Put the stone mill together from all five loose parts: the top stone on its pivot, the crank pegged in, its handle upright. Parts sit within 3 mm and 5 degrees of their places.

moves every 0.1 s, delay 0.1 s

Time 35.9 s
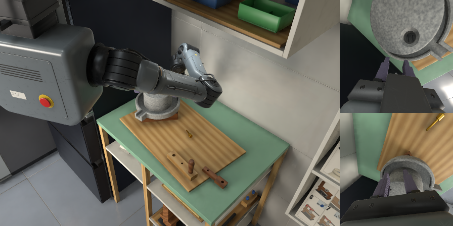C542 R509735550498596527471525408038e535663461 L458738560518594530474534410038e369695507

R522506452498506500500e521484459 L489476457510510491500
R523514449498507501500 L489476456509512490500
R523516448498507501500 L489476457508513490500
R524515448497506500500 L491477460507512491500
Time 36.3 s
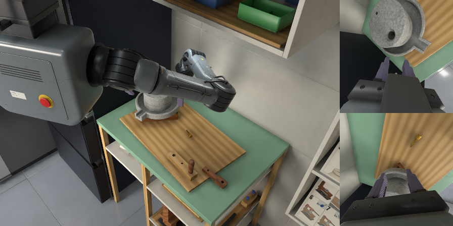C542 R517738531501597524463523410054e542658446 L454728544533586540468549419038e355699504

R525515448496506499500 L493483469505509493500
R525515448496506499500 L495489480504506495500
R525514448496507499500 L498494490502504497500
R524513447495507499500 L500498497
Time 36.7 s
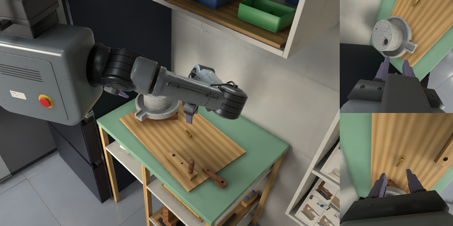C542 R528744508504598519455519413054e546649429 L451720530547578541464560429038e340696510

R524513446494506499500
R525514446494506498500
R524513446493506498500
R524512446493506498500
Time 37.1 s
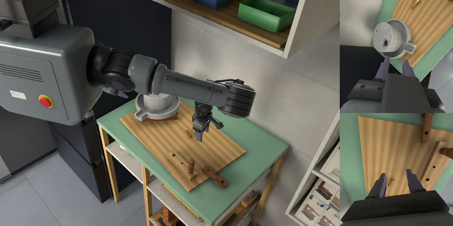C542 R540751481508599509446512417054e548635417 L451720529549577541463560429038e339696510

R524511446493507498500
R524511445492507497500
R524512446492506497500
R523513448492505497500
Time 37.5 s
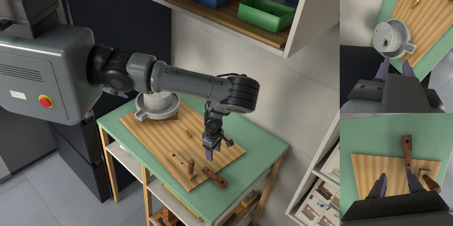C542 R550756460511599498439505421054e548629413 L451720529549577541463560429038e339696510

R517518460493504497500
R510523475496503498500
R504524489
R501520496
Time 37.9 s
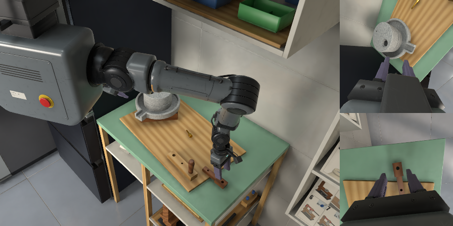C542 R558765442515598488434500425054e548632413 L451720529549577541463560429038e339696510

R500511500 L500500500
hold
hold
hold
hold
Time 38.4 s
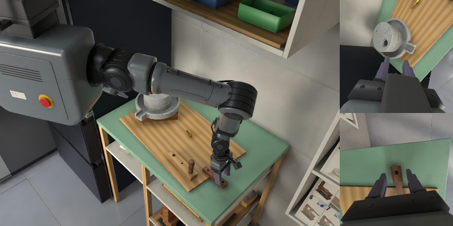C542 R558769441515598488434501425054e547635413 L451720529549577541463560429038e339696510

R500510500499500500500
R501518501
R499519501
R500515500500500500460
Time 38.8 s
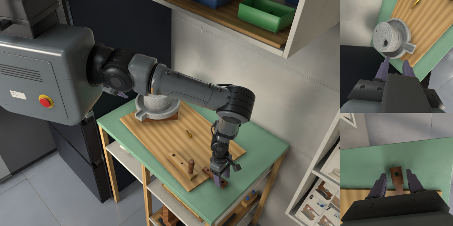C542 R558774442515598487434500425054e547639414 L450720529549577541463560429038e339696510

R500509499500500500460
R500503500500500500460
hold
hold
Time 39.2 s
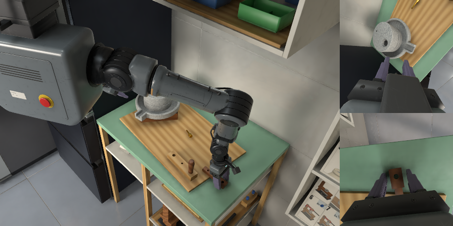C542 R558777441515598487434500425044e546643414 L451720529549577541463560429038e339696510

R500499500500500500460
R500499500500500500468
hold
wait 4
R500488501
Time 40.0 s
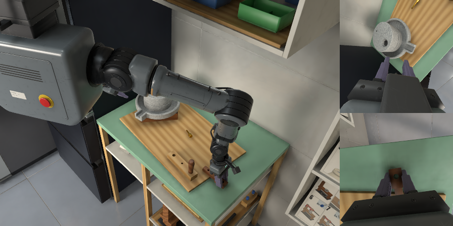C542 R558777441515598487434500425031e546643414 L451720529549577541463560429038e339696510

R500476502
R500468510501498500500
R497467521501494501500
R495476539501490501500
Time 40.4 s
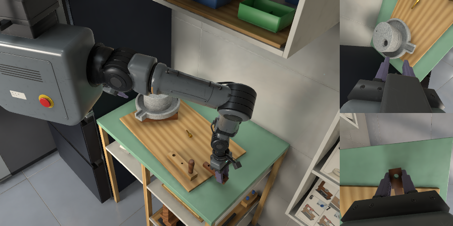C542 R557766445515598488436501423031e548633413 L451720529549577541463560429038e339696510

R493488553501486500500
R491493560502485500500
R492493559502485500500
R492492559502485499500
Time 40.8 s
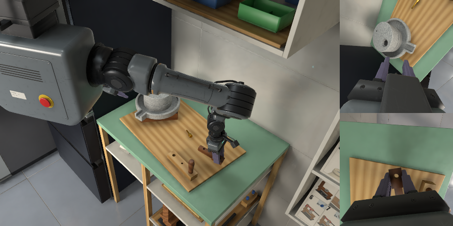C542 R555761465516598493450502413031e547639417 L450720529549577541463560429038e339696510

R491492559502485498500
R490492559501485498500
R491491559501486498500
R491491558501486498500
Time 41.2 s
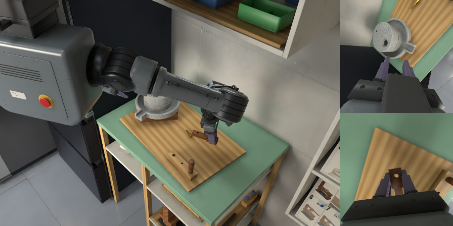C542 R551757491519598499472505404031e545651428 L451720529549577541463560429038e339696510

R490492557501486498500
R490492557501487497500
R489491557500487497500
R489491557500486497500
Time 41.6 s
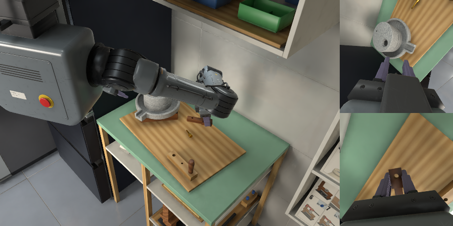C542 R546753520522597505496506400031e539662449 L451720529549577541463560429038e339696510

R489490557500487496500
R489490557500487496500
R488490558500487496500
R488490557500487496500
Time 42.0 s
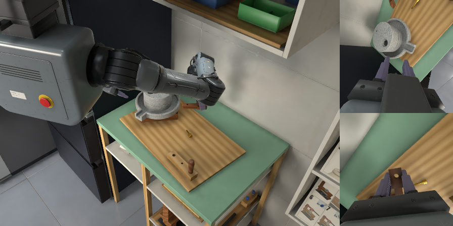C542 R541749542525596509514505401031e533663465 L451720529549577541463560429038e339696510

R488490557499487495500
R487491556499488495500
R486491554499489495500
R485495541500490496500
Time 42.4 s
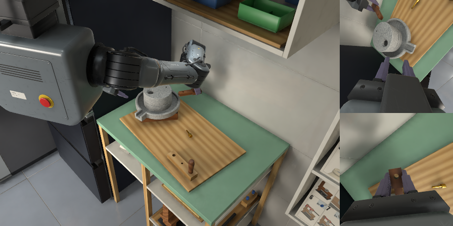C542 R535745570530595513536502407031e515658492 L451720529549577541463561429038e339696510

R484499527500493497500
R485504509
R486506499
R493505496
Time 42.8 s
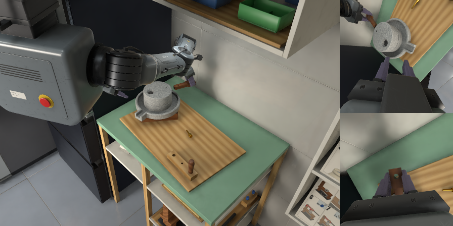C542 R528744580532594515543500410031e509657497 L450720529549577541463560429038e339696510

R498502498
hold
hold
hold
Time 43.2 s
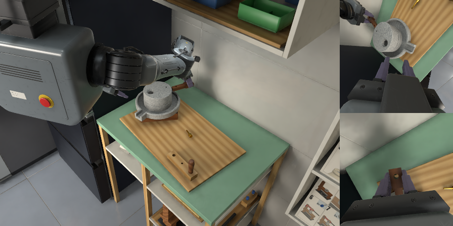C542 R527745579532594515543500410031e509658497 L451720529549577541463560429038e339696510

R497500498500499500500
R494500497
R493500496
R493500496
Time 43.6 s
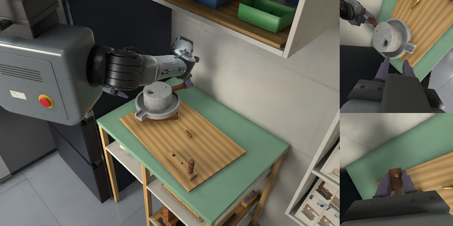C542 R525745578532594515544500410031e510659495 L451720529549577541463560429038e339696510

R491500495
R488500494
R487500494
R486500494
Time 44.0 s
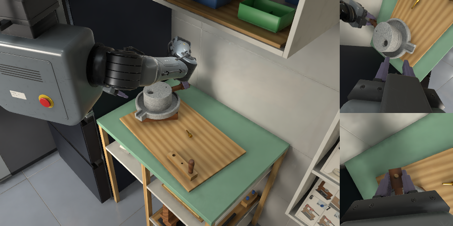C542 R521745576532594516544500410031e511660494 L451720529549577541463560429038e339696510

R486500493
R487500493
R489500495
R492500497
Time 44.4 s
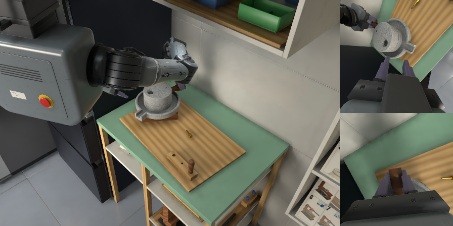C542 R515745573532593516544500410031e512662492 L451720529549577541463560429038e339696510

R496500498
hold
R500500499500499500500
hold
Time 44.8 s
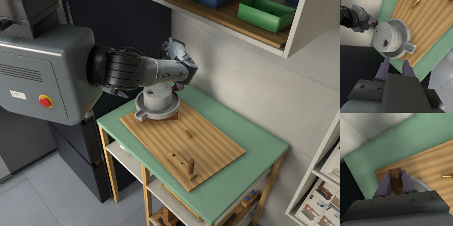C542 R514745572532593516544500410031e512662492 L451720529549577541463560429038e339696510

hold
R499501500500500500519
hold
hold
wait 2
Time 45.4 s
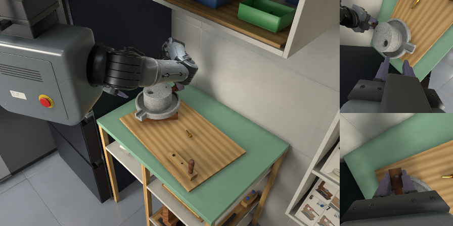C542 R513745572532593516545500411045e512663492 L451720529549577541463560429038e339696510

hold
hold
hold
R501488500
R502477499500499500492
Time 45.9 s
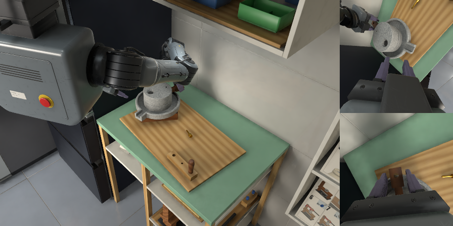C542 R513745572532593516545500411050e512663492 L451720529549577541463560429038e339696510

R506475495503491504500e527490483
R510480488506483509500
R515490479508476510500
R515500476511472511500
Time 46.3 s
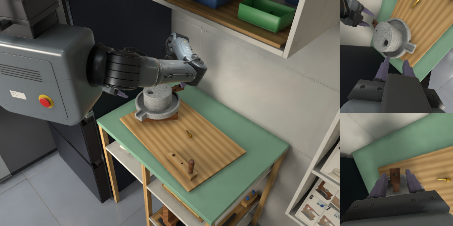C542 R516736570524594524556507417050e523659484 L451720529549577541463560429038e339696510

R514506471513469509500
R513507467514469506500
R511510462515469503500
R510513458516469500500
